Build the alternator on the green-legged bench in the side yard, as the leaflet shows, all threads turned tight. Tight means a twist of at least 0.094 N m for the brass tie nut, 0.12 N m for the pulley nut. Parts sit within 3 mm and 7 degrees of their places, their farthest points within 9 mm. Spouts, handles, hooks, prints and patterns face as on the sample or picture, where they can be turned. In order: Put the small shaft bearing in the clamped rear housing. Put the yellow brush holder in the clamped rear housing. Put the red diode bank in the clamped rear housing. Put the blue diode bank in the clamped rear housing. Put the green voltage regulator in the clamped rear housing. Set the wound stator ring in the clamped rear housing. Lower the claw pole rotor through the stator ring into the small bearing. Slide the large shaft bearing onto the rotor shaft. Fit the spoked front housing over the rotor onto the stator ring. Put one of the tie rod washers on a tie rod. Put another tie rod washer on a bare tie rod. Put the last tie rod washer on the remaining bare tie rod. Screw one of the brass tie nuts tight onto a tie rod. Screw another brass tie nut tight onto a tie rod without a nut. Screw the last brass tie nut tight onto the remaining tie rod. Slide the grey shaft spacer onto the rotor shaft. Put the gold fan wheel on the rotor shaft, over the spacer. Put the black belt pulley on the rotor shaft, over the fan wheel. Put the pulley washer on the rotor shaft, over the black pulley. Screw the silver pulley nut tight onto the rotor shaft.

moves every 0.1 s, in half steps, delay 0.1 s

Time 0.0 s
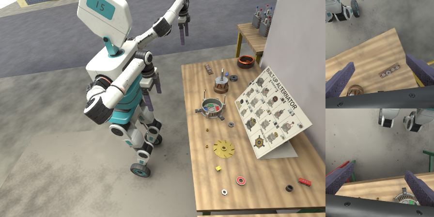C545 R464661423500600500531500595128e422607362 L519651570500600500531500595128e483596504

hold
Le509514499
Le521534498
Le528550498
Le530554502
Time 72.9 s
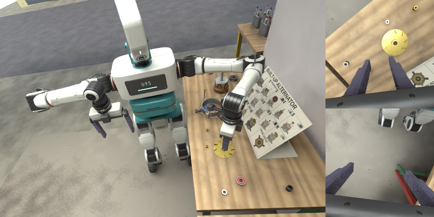C545 R420661375500600500600500510128e347607389 L544681359500600500547500588046e584624420

hold
hold
L500500500
hold
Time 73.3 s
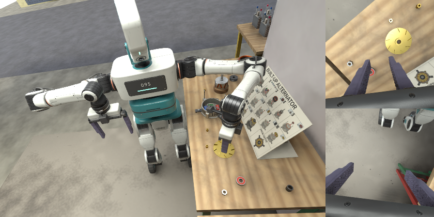C545 R419661374500600500600500507128e346607389 L542681356500600500549500587046e584624417

L500500500500498500500
hold
L500500500
hold
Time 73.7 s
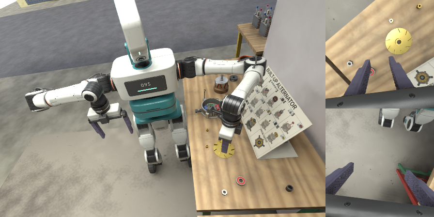C545 R419661374500600500600500507128e346607389 L542681355500600500548500588046e584624417

hold
L509492503500488500500
L521482506500478500500
L532476508500474500500
L543474510500472500500
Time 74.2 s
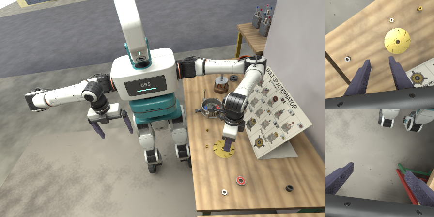C545 R419661374500600500600500507128e346607389 L545679356500600500539500592046e585623419

L551472514500468500500
L555470514500464500500
L555472514500462500500
L555472514502462499500
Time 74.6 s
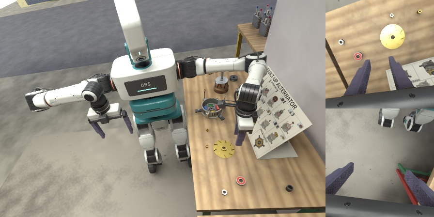C545 R419661374500600500600500507128e346607389 L555673359499600500517501598046e587623425

L558472514502464499500
L558472514500464500500
L556472515499464498500
L556474515501462497500
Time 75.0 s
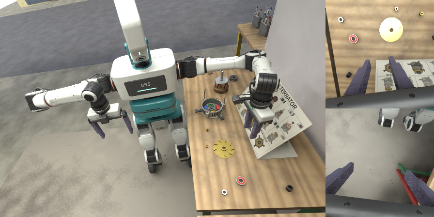C545 R419661374500600500600500507128e346607389 L567667362499600500489500599046e589624430

L555474514502462499500
L557474513500464500500
L558474514500464500500
L558474514500462500500e502490513
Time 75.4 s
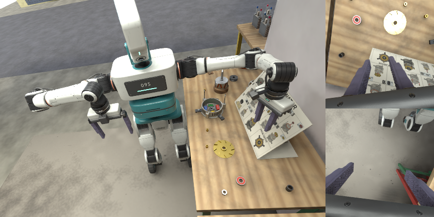C545 R419661374500600500600500507128e346607389 L581660366499600500458500591046e590624433

L558474514499462498500e501480512
L556476515501464497500e499476513
L557476517502464499500e497476514
L558476514500464500500e496474512
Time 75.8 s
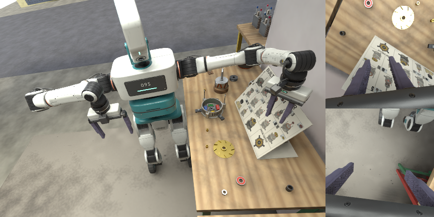C545 R419661374500600500600500507128e346607389 L593655369500600500436500577046e590620436

L558476514499464498500e496476505
L558476514501464497500e494476502
L558478514502462499500e493478497
L559478513500462500500e493478493
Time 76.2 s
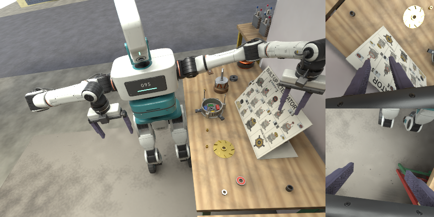C545 R419661374500600500600500507128e346607389 L607649372499600500415500553046e589615438

L560480515499464498500e493480490
L559482516501464497500e491480487
L552484513501466497500
L546490510501470497500
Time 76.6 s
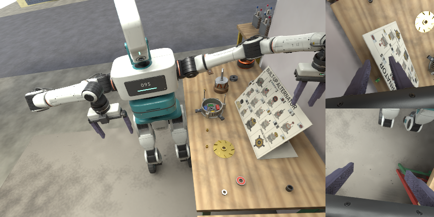C545 R419661374500600500600500507128e346607389 L619645375499600500405499530046e587610435

L534500508502474499500
L522506504500476500500
L511504502499486498500
hold
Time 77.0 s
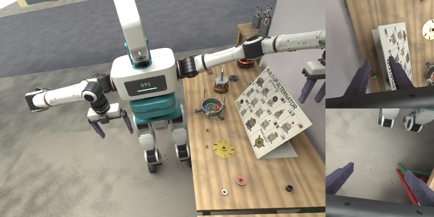C545 R419661374500600500600500507128e346607389 L626645377499600500400499509046e586608432

L500500500
hold
hold
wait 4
R500496500 L501496502
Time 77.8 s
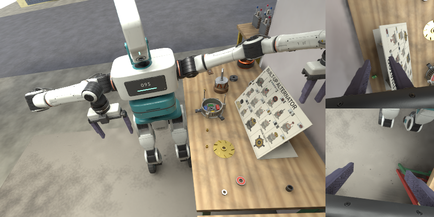C545 R419661374500600500600500507128e346607389 L627645377500600500400500508046e586608433

R500484500e500484500 L501484502e499482498
R500472500e500470500 L500472500e499468498
R500472500e500468500 L499470498e500468500
R500482500e499482498 L500482500e501482502
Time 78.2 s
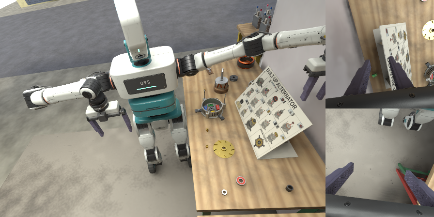C545 R419657374500600500600500507128e346603389 L627641378500600500400500508046e586605433

R500494500
L500502500
hold
hold
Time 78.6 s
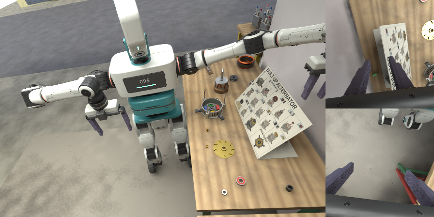C545 R419655374500600500600500507128e346601389 L627639378500600500400500508046e586603433

B499500502
B494500513
B487500530
R502498503 L503500508 B481499545
B478499552
